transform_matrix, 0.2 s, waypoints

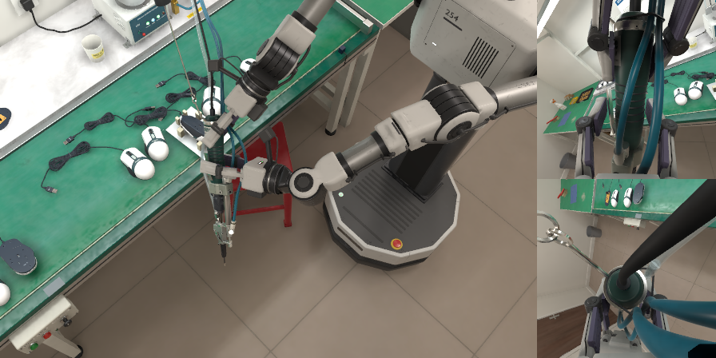R 754 -222 536, 71 -11 -69, -69 -27 -67, 38. L 785 -193 497, 39 -89 -24, -77 -16 -62, 54. Camera 1113 252 1532, -33 -29 -90, -71 70 4
right matrix: 0.117 -0.691 0.713 0.754 -0.957 -0.271 -0.106 -0.222 0.266 -0.670 -0.693 0.536; gripper: 0.038
left matrix: -0.512 -0.768 0.386 0.785 -0.425 -0.164 -0.890 -0.193 0.747 -0.620 -0.242 0.497; gripper: 0.054

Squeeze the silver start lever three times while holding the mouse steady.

right matrix: 0.116 -0.685 0.720 0.756 -0.960 -0.263 -0.096 -0.218 0.255 -0.680 -0.688 0.537; gripper: 0.000
left matrix: -0.513 -0.767 0.384 0.785 -0.422 -0.164 -0.892 -0.192 0.747 -0.620 -0.239 0.497
